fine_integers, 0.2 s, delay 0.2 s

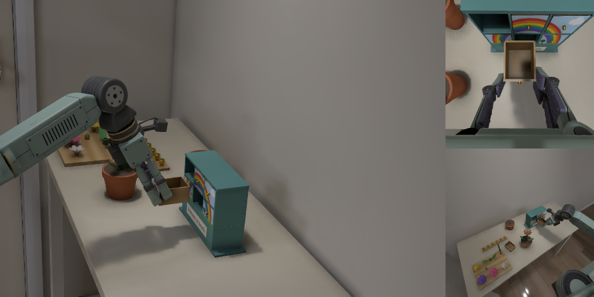R 658 -145 116, 44 11 -89, 24 -97 0, 53. Base. Camera 542 -1390 746, 19 90 -39, 98 -17 8
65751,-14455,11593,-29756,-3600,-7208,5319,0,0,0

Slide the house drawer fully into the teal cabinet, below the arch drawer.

67423,-15595,9351,-29796,-3632,-7235,4621,4,4,0
